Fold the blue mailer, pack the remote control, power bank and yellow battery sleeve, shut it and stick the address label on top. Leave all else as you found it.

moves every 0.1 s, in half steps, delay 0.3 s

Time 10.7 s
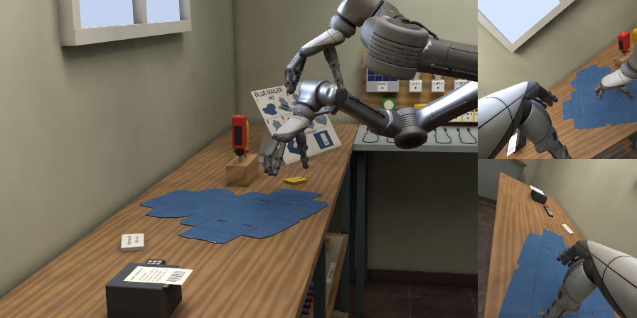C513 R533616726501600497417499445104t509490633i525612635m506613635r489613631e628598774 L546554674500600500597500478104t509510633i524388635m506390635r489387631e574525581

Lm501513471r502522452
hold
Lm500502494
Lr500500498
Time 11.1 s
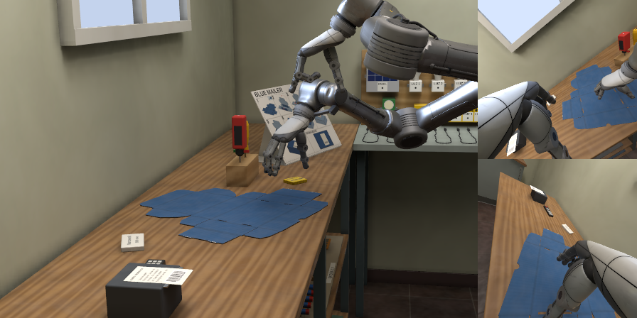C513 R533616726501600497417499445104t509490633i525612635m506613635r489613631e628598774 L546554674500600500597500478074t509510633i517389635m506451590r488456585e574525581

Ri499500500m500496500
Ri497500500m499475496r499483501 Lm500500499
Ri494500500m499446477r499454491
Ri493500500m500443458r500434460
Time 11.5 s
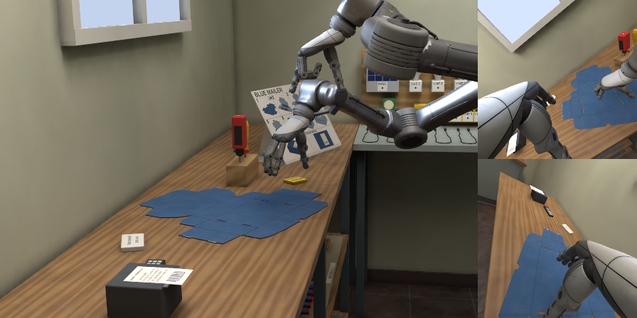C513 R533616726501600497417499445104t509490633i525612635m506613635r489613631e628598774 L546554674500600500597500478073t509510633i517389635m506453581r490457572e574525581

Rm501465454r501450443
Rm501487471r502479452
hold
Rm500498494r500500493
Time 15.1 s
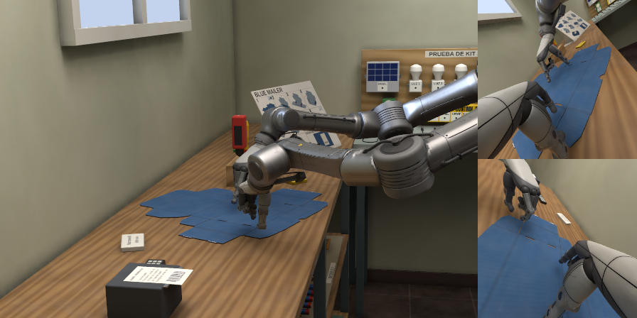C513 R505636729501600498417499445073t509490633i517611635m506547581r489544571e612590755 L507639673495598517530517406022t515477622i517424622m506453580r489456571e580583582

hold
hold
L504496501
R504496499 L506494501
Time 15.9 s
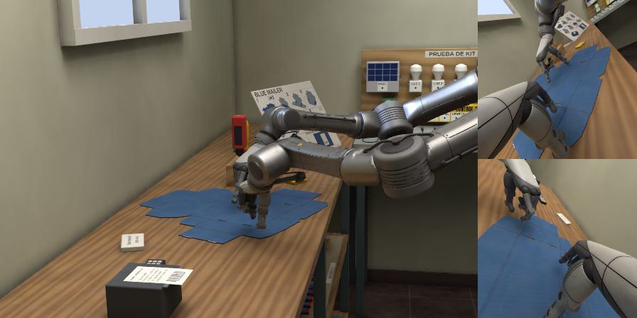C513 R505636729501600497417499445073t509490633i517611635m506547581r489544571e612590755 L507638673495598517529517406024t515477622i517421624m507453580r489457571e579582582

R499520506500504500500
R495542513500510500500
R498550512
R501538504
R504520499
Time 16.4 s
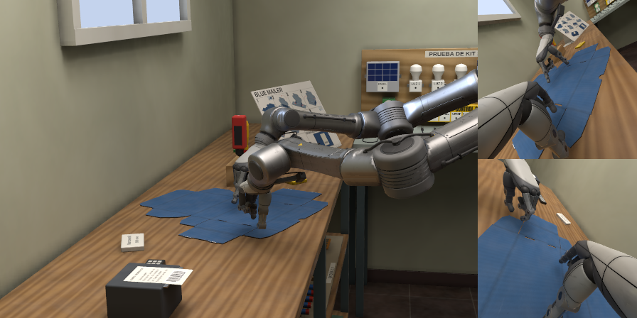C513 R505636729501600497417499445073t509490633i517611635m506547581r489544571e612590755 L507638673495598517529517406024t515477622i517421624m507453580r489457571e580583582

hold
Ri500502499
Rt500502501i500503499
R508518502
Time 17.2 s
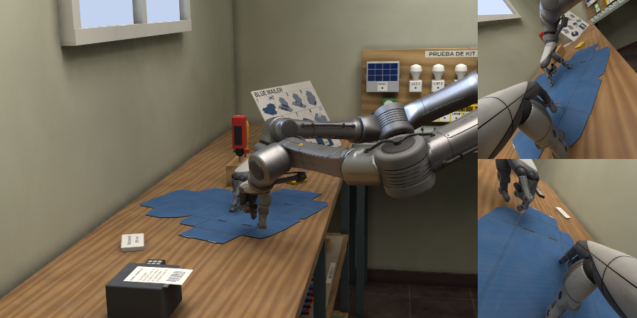C513 R504643731500600498414499448074t509488632i516610635m506547581r489544571e612591752 L507638673495598517529517406024t515477622i517421624m507453580r489457571e579583582

R594522478496472499500i502499501
R594520478494470499500i502498501
R592520477494470499500i503497501
R590520477494470499500i503496502
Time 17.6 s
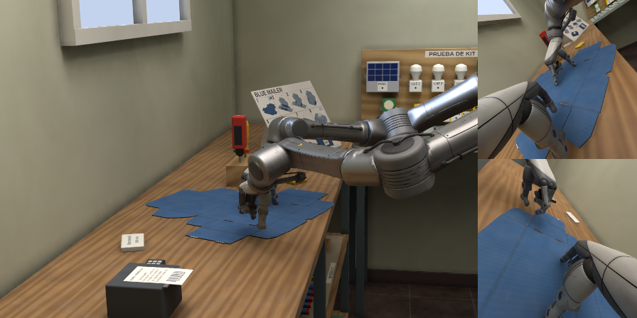C513 R513643728501600500422500438075t509489633i515615633m506547581r489544571e618597759 L507638673495598517529518406024t515477622i517421624m507453580r489457571e579583582

R584520478494472499500t501504501
R575520480494476499500i503495502
R551520488
R525520495496494497500t501507502i503494502
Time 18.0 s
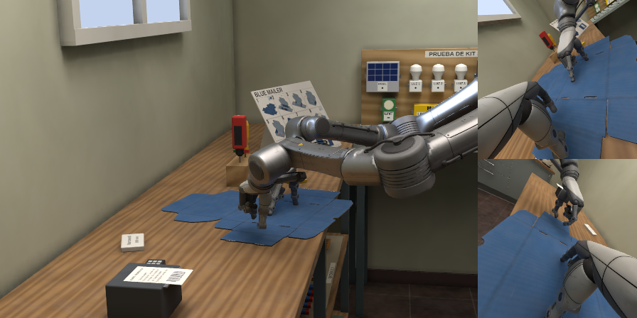C513 R530644723501600500436500423077t508488632i515615633m506547581r489544571e628604767 L507638673495598517529517406024t515477622i517421624m507453580r489457571e579583582

R510520500
Rt501508503i503493503
Rt501509503
Rt501509503i503492503
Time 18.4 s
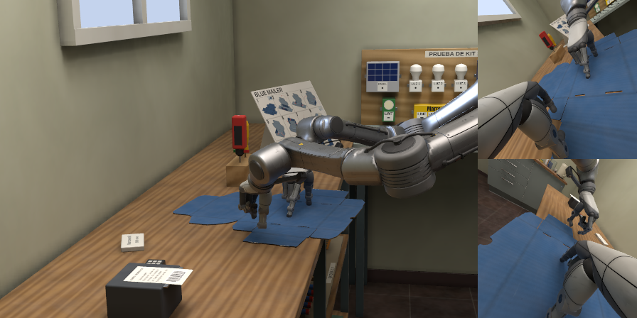C513 R539644721501600499445500417078t508487632i516615633m506547581r489544571e632606770 L507638673495598517529517406024t515477622i517421624m507453580r489457571e579583582

R508520500t502510503
R509520496496494499500i503492503
R513520488496488499500
R513520484498484498500t502511503i503492503
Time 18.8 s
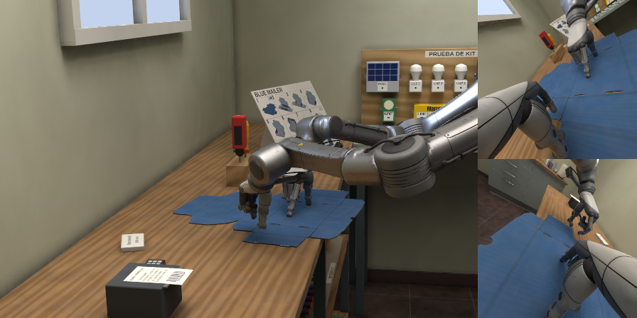C513 R539644721501600499445500417077t508487632i516614634m506547581r489544571e632606770 L507638673495598517529517406024t515477622i517421624m507453580r489457571e579583582

R516520483498482498500t502513504
R514520480498482498500t502514504
R514520478498480498500t502515504
R514520480498480498500t502516504i505494502
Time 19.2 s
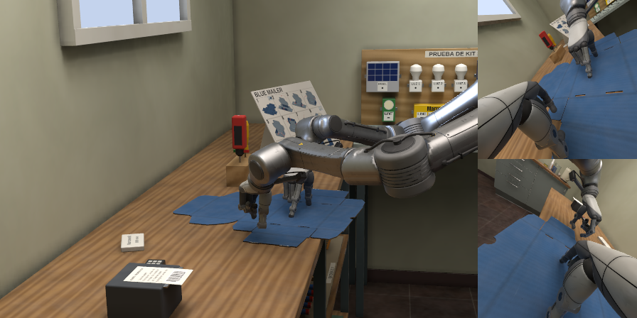C513 R540644719501600498450499414077t508486632i515612634m506547581r489544571e632605770 L507638674495598517529517406024t515477622i517421624m507453580r489457571e579583582

R514520480498480498500t502517504
R512520478501480496500t503518505i506495502
R512520478501480496500
R514522478499480496500t502515504i506497502
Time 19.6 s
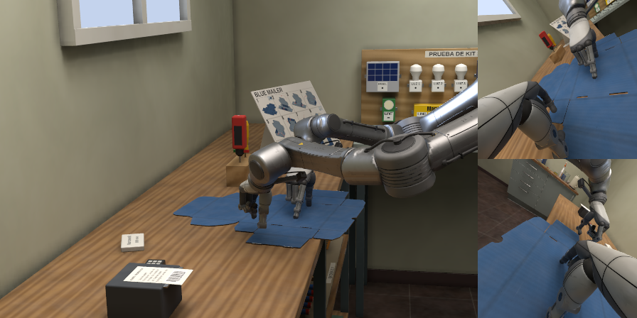C513 R541644717500600498459498409077t508486632i515611635m506547581r489544571e630605770 L507638674495598517529517406024t515477622i517421624m507453580r489457571e579583582

R514522478498480498500
R514522480500480498500
R513522484498480498500t502514504i504497501
R511522488498484498500i504498501
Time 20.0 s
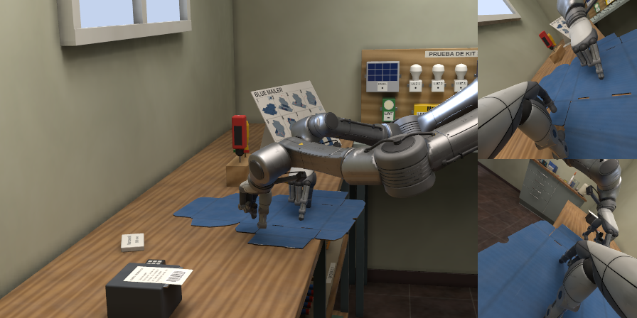C513 R543643713501600498470499405074t509489633i517611635m506547581r489544571e628603768 L507638673495598517529517406024t515477622i517421624m507453580r489457571e579583582

hold
Rt502515504i504500500
R507522495i504501500
Rt502515504
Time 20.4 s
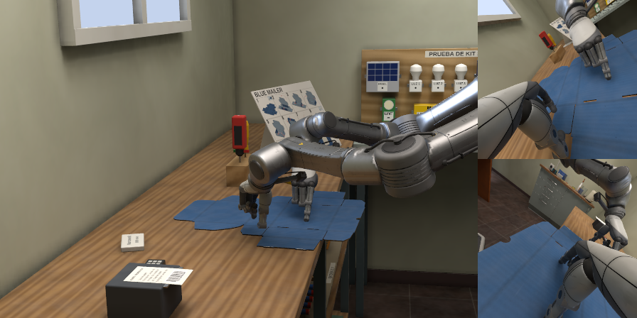C513 R544643711501600498479499402073t509488632i517609635m506547581r489544571e626602767 L507638673495598517529517406024t515477622i517421624m507453580r489457571e579583582

R509522487499490496500i504502500
R510522480499486496500i504502500
R512522472500482498500t502516504i504503499
R512522472500482498500
R512522472498482498500
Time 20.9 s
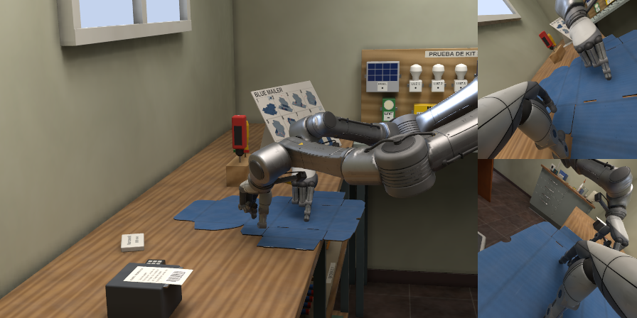C513 R544643711501600499480499402073t509489633i516609635m506547581r489544571e626602766 L507638674495598517529517406024t515477622i517421624m507453580r489457571e579583582

R511522474498482498500i504503500
R511522474498480498500t502516504
R511522474498480498500i504503499
R508522479498486498500
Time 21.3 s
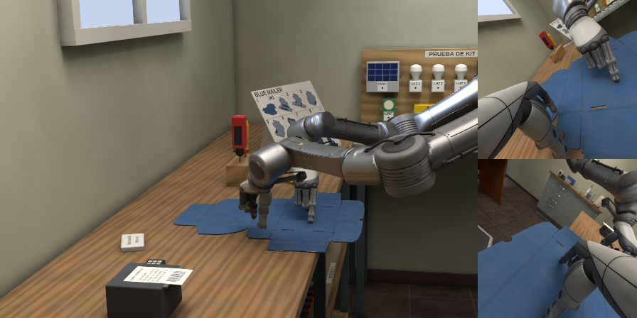C513 R545643706501600499490499401073t509489633i516610635m506547581r489544571e624601764 L507638674495598517529517406024t515477622i517421624m507453580r489457571e579583582

R507520487
Rt502517504
hold
Rt503518504i503499501
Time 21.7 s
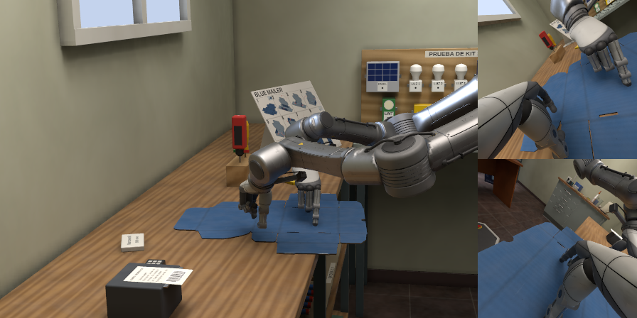C513 R546644702502600500499500400075t509489633i517614633m506547581r489544571e621600761 L507638674495598517529517406024t515477622i517421624m507453580r489457571e579583582

R505520485498500498500
R501520474498506498500i503498501
R498520467498510498500i501497501
R496520467496512499500t503518504i500495501
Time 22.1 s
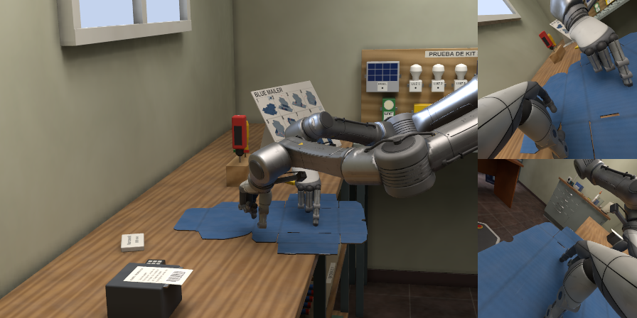C513 R546643702502600500499500400076t509488633i517614633m506547581r489544571e621600761 L507638674495598517529517406024t515477622i517421624m507453580r489457571e579583582

R496520467496514499500i500494501
R496520469498514500500i497493501
R497520475498510498500t503520505i496492502
Ri495490503
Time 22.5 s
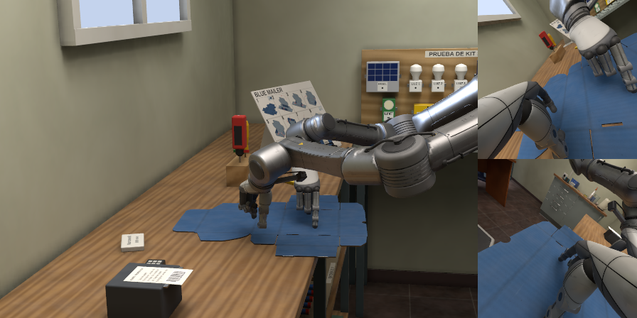C513 R545643698502600500494500400075t509489633i521614634m506547581r489544571e621601759 L507638673495598517529517406024t515477622i517421624m507453580r489457571e579583582

Ri495488503
Ri495487503
Rt503520504
R502508498i496487502
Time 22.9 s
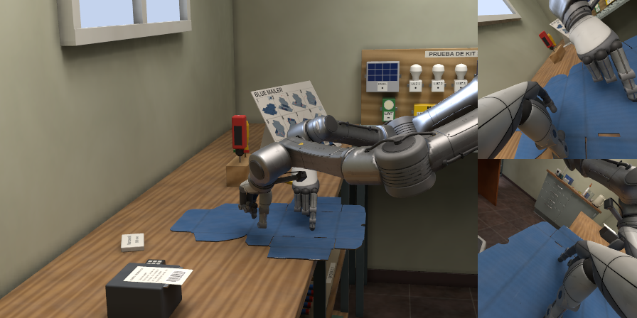C513 R544643693502600499487499401074t509489633i521611634m506547581r489544571e620602756 L507638673495598517529517406024t515477622i517421624m507453580r489457571e579583582

R502494500500504500500i495488502
R497490505500512500500i496490501
R491490513500524500500t501510502
R487492516498532500500t500503501i500508499
R484494517498536502500t499492499i502513498
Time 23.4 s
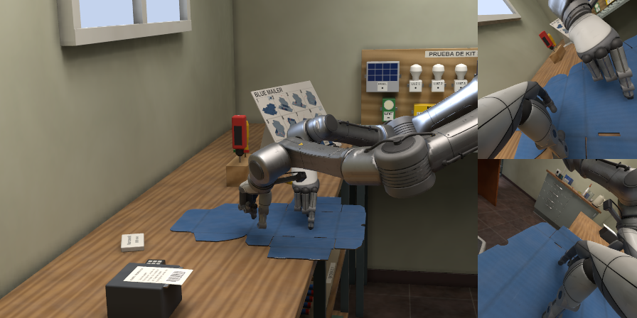C513 R544643693502600499487499401064t509495635i517605636m506547581r489544571e620602757 L507638673495598517529517406024t515477622i517421624m507453580r489457571e579583582

R484498519500536502500t498485497i502512498
R482500521500536502500t498486496
R484504519500530500500t499490497i501503499
R489510514500524500500
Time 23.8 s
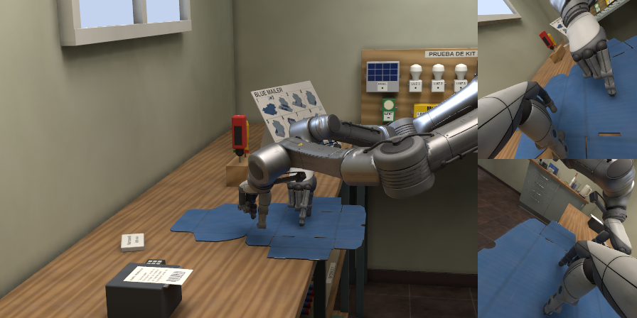C513 R540641695503600498467499406055t511505637i515606636m506547581r489544571e623604759 L507638673495598517529517406024t515477622i517421624m507453580r489457571e580583582

R495520507500514500500
R500526502
R504524501
R504524503
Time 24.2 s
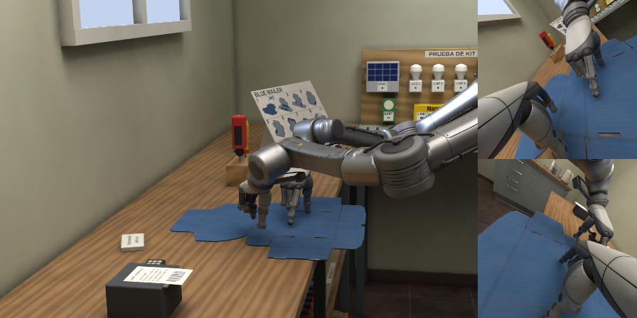C513 R537642699502600497449499414072t509491633i516612634m506547581r489544571e625606759 L507638673495598517529517406024t515477622i517421624m507453580r489457571e580583582

hold
Rt500502501
Rt500503501
hold
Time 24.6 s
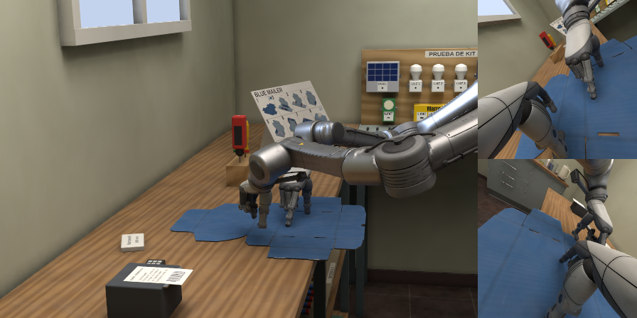C513 R536643699502600498445499416075t509488632i516612634m506547581r489544571e625607758 L507638673495598517529518406024t515477622i517421624m507453580r489457571e580583582

Ri499500500
Rt500504501
R505522505498500500500
hold
Rt501505501
hold
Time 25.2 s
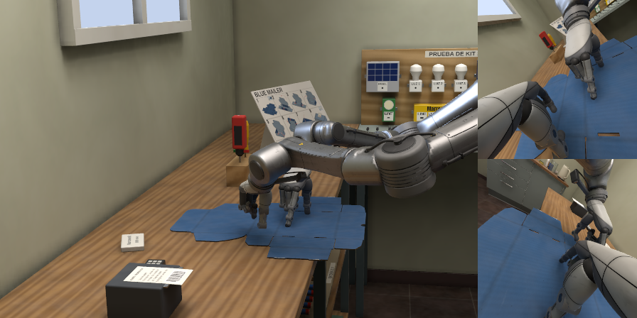C513 R536643699502600498445499416075t509488632i516612634m506547581r489544571e625607758 L507638673495598517529518406024t515477622i517421624m507453580r489457571e579583583

Rt501506501
Ri500498500
hold
Rt501505501i500497500
Ri499495501
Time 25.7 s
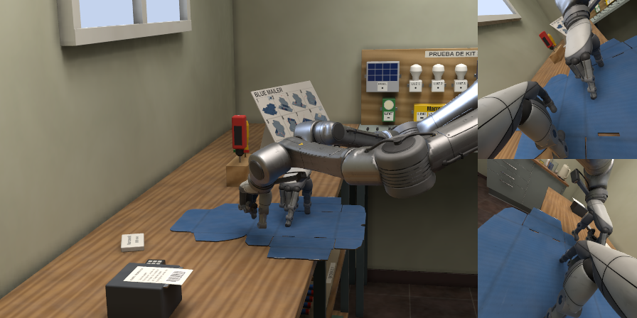C513 R536643699502600499445500416075t509489632i516613634m506547581r489544571e625607758 L507638673495598517529518406024t515477622i517421624m507453580r489457571e579583583

Ri499493502
Ri499490503
Ri499488503 L500504490
Ri500486504 L497510473500498500500
Ri500485504 L496514460
L496516456
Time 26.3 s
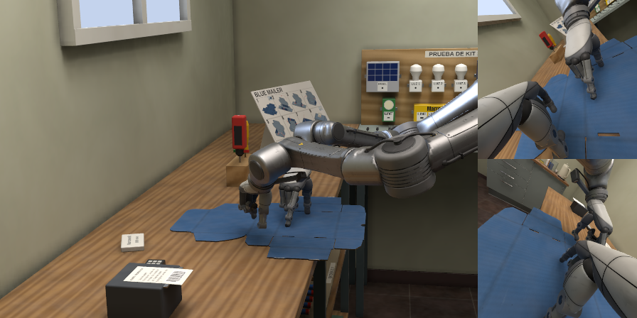C513 R536643699502600499445500416075t509489632i517613633m506547581r489544571e625607758 L507638673495598517529518406024t515477622i517421624m507453580r489457571e579583583

L496514456
L496516456500498500500
L496516456
L496516458e505498483
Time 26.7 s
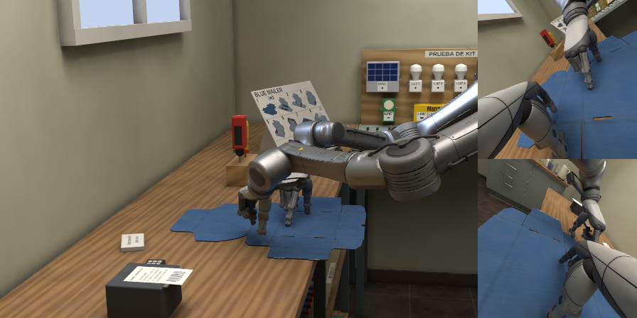C513 R536643699502600498445499416074t509489632i516612634m506547581r489544571e625607758 L507640667495598517530518406024t515477622i517421624m507453580r489457571e581584578

L498512471
L500508488
L503506505
L505502515
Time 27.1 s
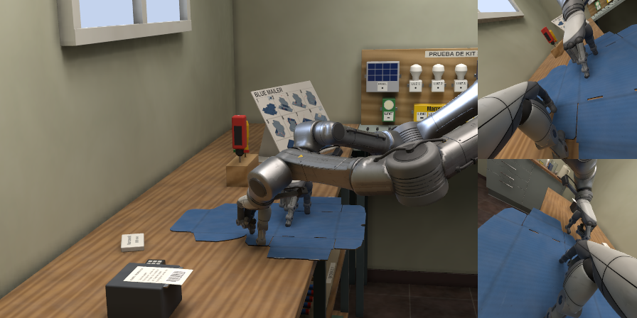C513 R536643699501600498445499416074t509489632i516611635m506547581r489544571e625607758 L506644657494598517531518407024t515477622i517421624m507453580r489457571e583584573

L504498521
L504494519502498500500
L505488517504498501500
L506478511506500501500
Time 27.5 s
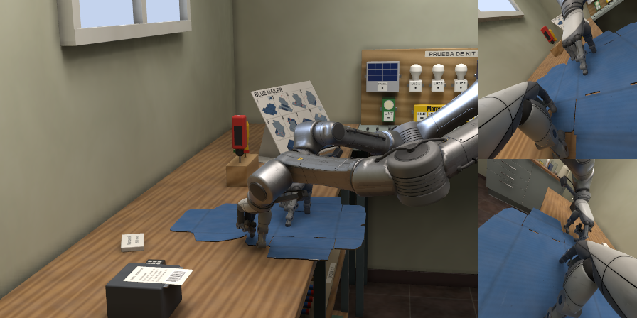C513 R536643699501600498445499416074t509489632i516611635m506547581r489544571e625607758 L506645656494598517531518407024t515477622i517421624m507453580r489457571e583584573

R505524503 L506468511511500504500t501493499
L506464511519500506500t502491499
L507464518529500508500t502489499
L505466525535500509500t502488498
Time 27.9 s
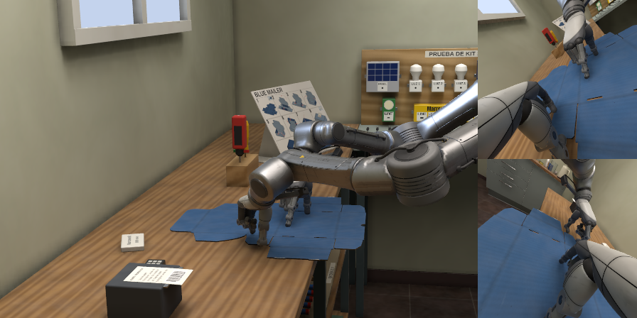C513 R536643699501600498445499416074t509488632i516610635m506547581r489544571e625607758 L506642658494598519531520407030t514484623i517421624m507453580r489457571e584584573

L506470534533500511500t502487498
L506472540525500507500t502487498
L510480551t502488499
Ri504494501 L513492568500500498500t502488500
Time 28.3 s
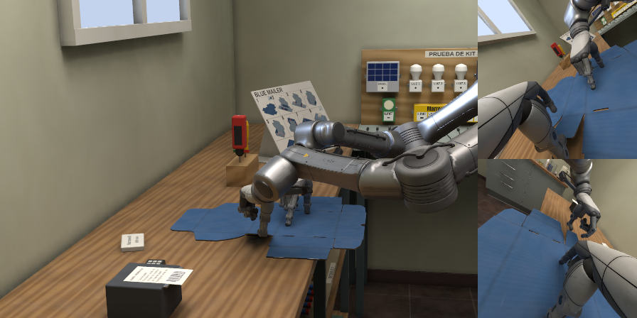C513 R536643699501600497445498417073t509488632i515607635m506547581r489544571e626607759 L507635661488593535529537412029t514483623i517421624m507453580r489457571e587587568

L512500574492498498500t500500501
L512506572490498498500t499506501e477488542
Ri504494502 L514518566t499507501
Ri504493502 L513528558500500500500
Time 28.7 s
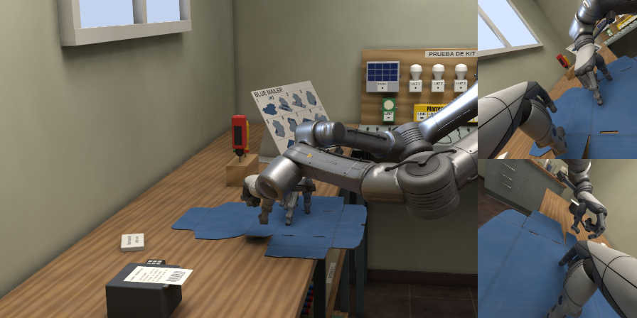C513 R536643700500600497444498417071t509488632i514605636m506547581r489544571e626607759 L508630670486589543528545415017t516470621i517421624m507453580r489457571e587590571

L510528543t500502500
Ri505493502 L505512525498500500500
L499480496490500498500t500501500
Ri505493502 L496448467485500495500
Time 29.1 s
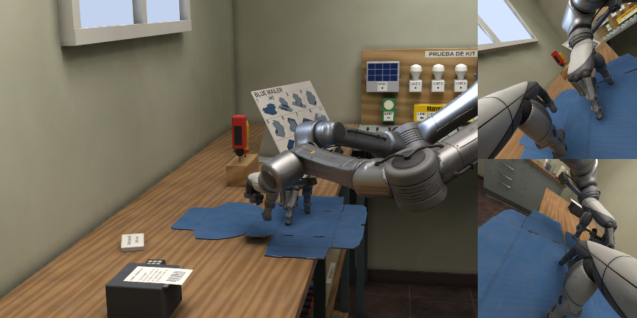C513 R536643700500600497444498417071t509489632i515605636m506547581r489544571e626607759 L511634683487591539529541414023t515476622i517421624m507453580r489457571e584590579

L501434441483498495500
L516444428485496495500
Ri505493502 L539468424493492496500
R507526497 L566494425502488500500
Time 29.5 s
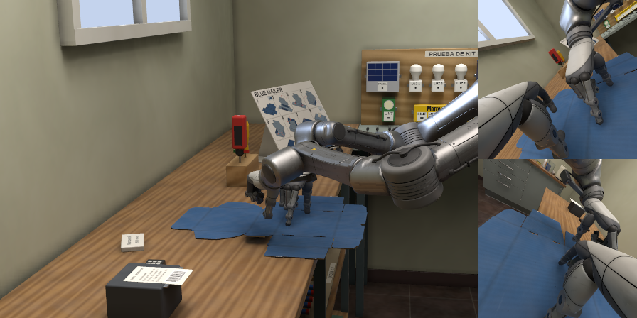C513 R536643700500600497443498418071t509489632i516605636m506547581r489544571e626607759 L511631684488593534530536412024t515477622i517421624m507453580r489457571e582587580

L587512433506484501500
Ri505494501 L598520448508484502500
L600524469508484502500
Ri505495501 L600528487508486502500
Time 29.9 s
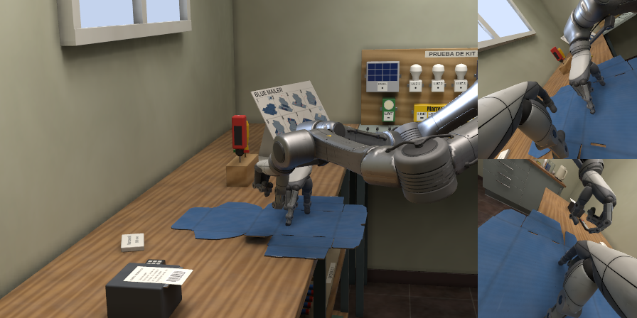C513 R536643700500600497443498418071t509489632i516605636m506547581r489544571e626607759 L518624669488595528535530411024t515477622i517421624m507453580r489457571e587582564

L603530504505486503500
Ri505494502 L605534517505486503500
Ri504493502 L607536525505486503500
L607538527505486503500
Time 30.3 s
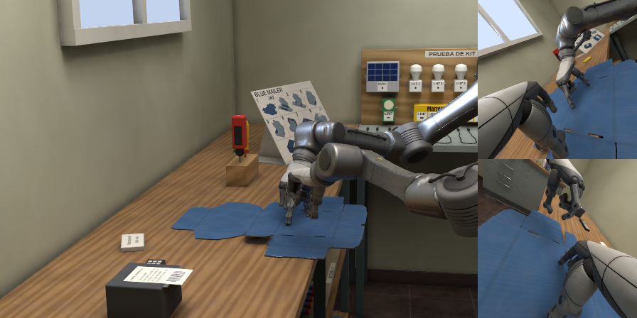C513 R536643700500600497443498418071t509489632i517605636m506547581r489544571e626607759 L538628661483593531544536418024t515477622i517421624m507453580r489457571e603595550

L607536527505486503500
L607534527505486503500
L582526520504488501500
L541514510502494500500
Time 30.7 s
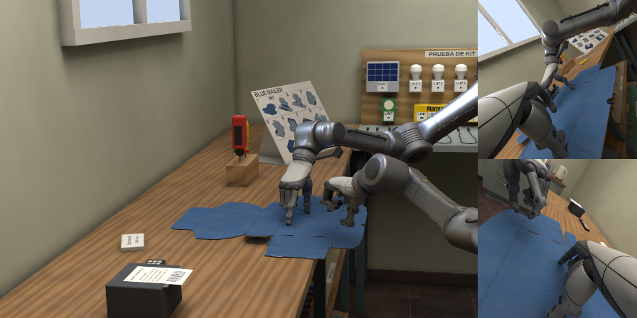C513 R536643700500600497443498418071t509489632i517605636m506547581r489544571e626607759 L556633664478592532550539423024t515477622i517421624m507453580r489457571e622615553

hold
hold
L498500500
hold
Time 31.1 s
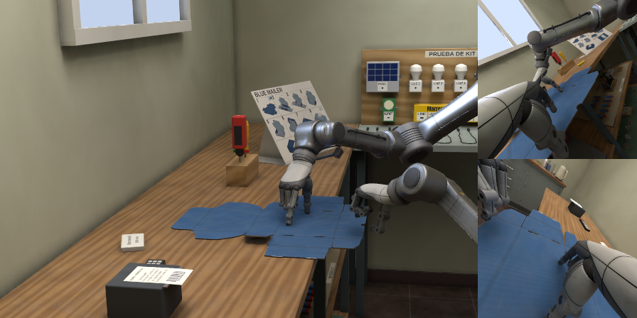C513 R536643700500600497444498417071t509489632i517606636m506547581r489544571e626607759 L575639669473590533557543429024t515477622i517421624m507453580r489457571e640629559

hold
L496500499
Ri503492502
hold
hold
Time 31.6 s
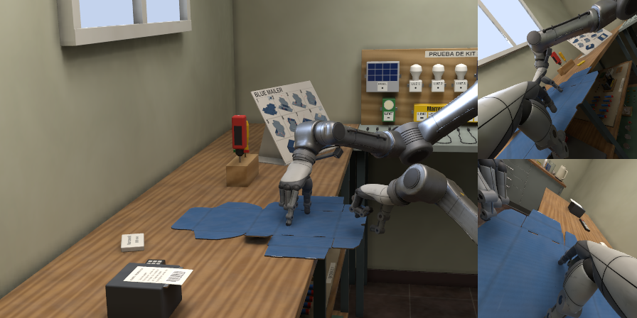C513 R536643700500600497444498417071t509489632i517605636m506547581r489544571e626607759 L575639669473591533556543429024t515477622i517421624m507453580r489457571e640629559

Ri503493501
hold
Ri503494501
Ri503493502
hold
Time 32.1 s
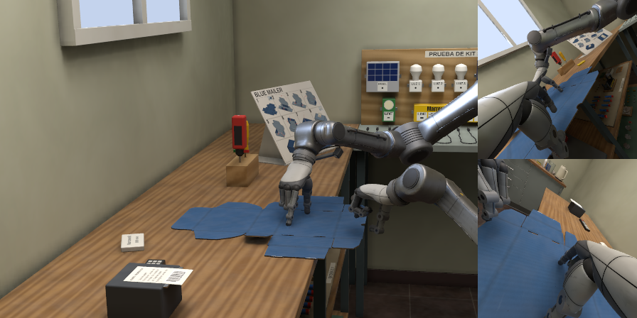C513 R536643700500600497444498417071t509489632i517605636m506547581r489544571e626607759 L575639669473591533556543429024t515477622i517421624m507453580r489457571e640628559

hold
hold
hold
Ri502493501
hold
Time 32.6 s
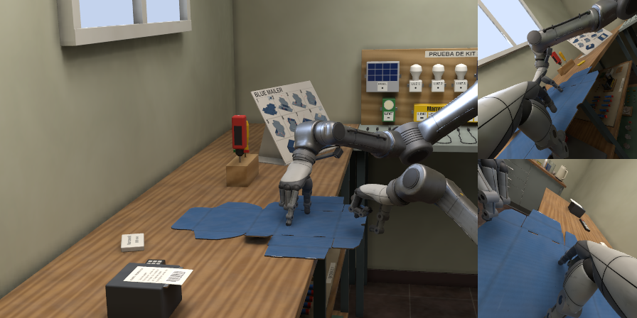C513 R536643700500600497444498417071t509489632i517605636m506547581r489544571e626607759 L575639669473591533556543429024t515477622i517421624m507453580r489457571e640628559

Ri502494501
Ri502493502
hold
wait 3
Ri503494501
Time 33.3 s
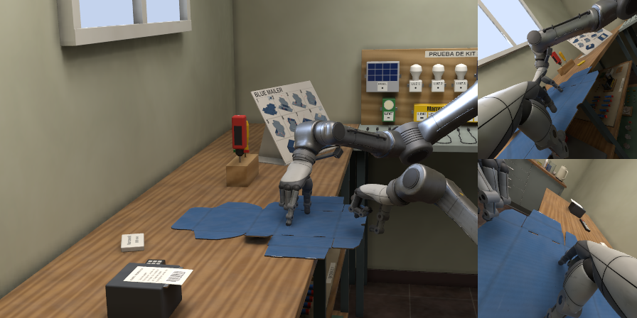C513 R536643700500600497444498417071t509489632i516605636m506547581r489544571e626607759 L575639669473591533556543429024t515477622i517421624m507453580r489457571e640628559

L500512502
Ri503495501 L496536507500504500500
L489548512
R509528498502492498500 L479540512500504500500
R511528496502490498500 L473520511
R513530496501488496500i504494502 L474496509
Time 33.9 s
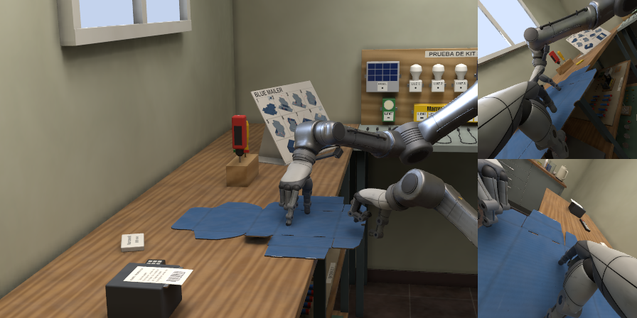C513 R536643700500600497444498417071t509489632i516605636m506547581r489544571e626607759 L574642669474591533556542429024t515477622i517421624m507453580r489457571e640629559

R515530497501488496500i505493502 L476472508
R515530497501488496500 L479448504
R515532497500488498500 L474432507
L460428515
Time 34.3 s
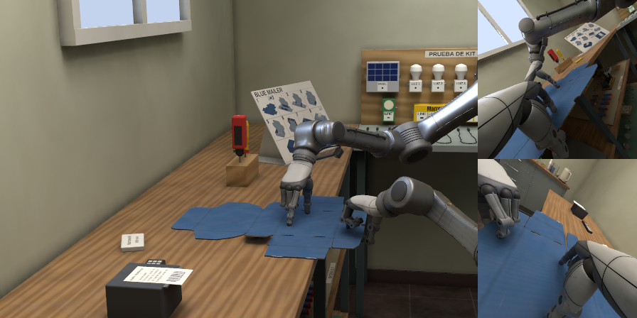C513 R537643699500600498447498415071t509489632i515606636m506547581r489544571e625607759 L569646672474591534554542428024t515478622i517421624m507453580r489457571e638629562

L441434521t501496499
R510532500499496496500i506491502 L426456526t501494499
L419480527t501493499
L421506527t501492499
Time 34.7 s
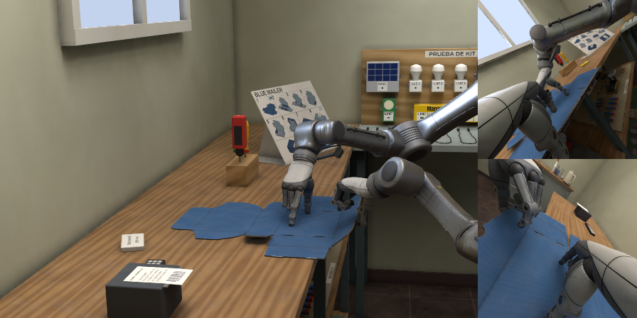C513 R537643699500600498451498413072t509489632i515607635m506547581r489544571e625606759 L563634674474590534555543428028t514482623i517421624m507453580r489457571e628625563

L438514523t502491499
L469506512t501491499
Ri506491503 L501486494498502500500
L529462475496504497500
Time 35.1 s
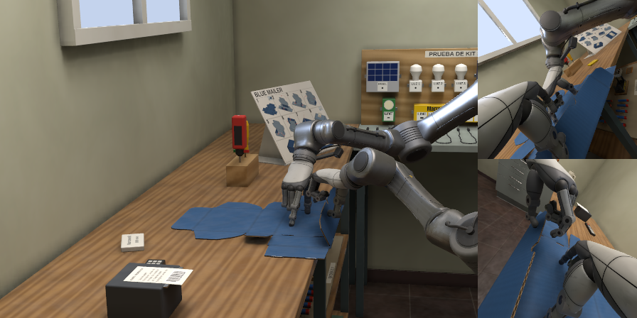C513 R537643699500600498451498413072t509489632i516607635m506547581r489544571e625606759 L548632679475591534555542428026t515479622i517421624m507453580r489457571e615620568

L542452451491506494500
L543458427484512489500t500500501
Ri505491502 L534476409478516486500t500502501e477398400
Ri505492502 L526492399476518485500t499504501
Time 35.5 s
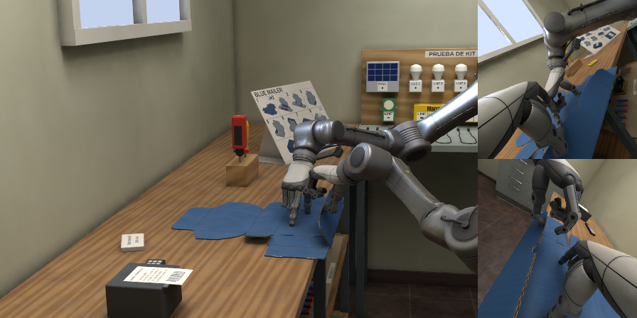C513 R537643699500600498451498413071t509489632i517607636m506547581r489544571e625606759 L549627676476592533554540426019t516473621i517421624m507453580r489457571e612617567

L519502414480514486500t499504500
L510502451
L505500485
L502500498498502498500t500501500
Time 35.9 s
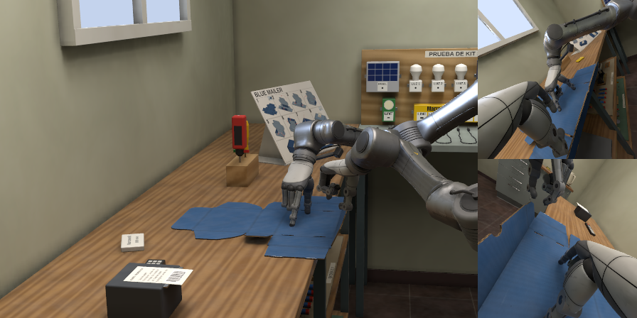C513 R537643699500600498451498413072t509489632i517607636m506547581r489544571e625606759 L555623660485596523549527417020t516474622i517421624m507453580r489457571e609600549

Ri505493502
hold
hold
hold
